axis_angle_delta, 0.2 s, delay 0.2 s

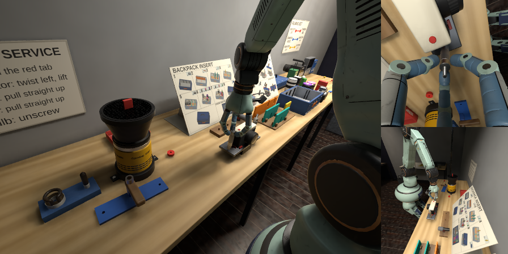R 305 -208 936, 0 -1 -100, -59 80 -1, 20, tips 0 -17 146, 16 9 146, -16 9 146. Base. Camera 35 284 1278, 59 -60 -53, -68 -73 7

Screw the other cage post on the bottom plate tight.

position: 0.0 0.0 0.0; gripper: 0.0; thumb: 0.0 1.3 -0.4; index: -1.6 -0.9 -0.7; middle: 1.6 -0.9 -0.7
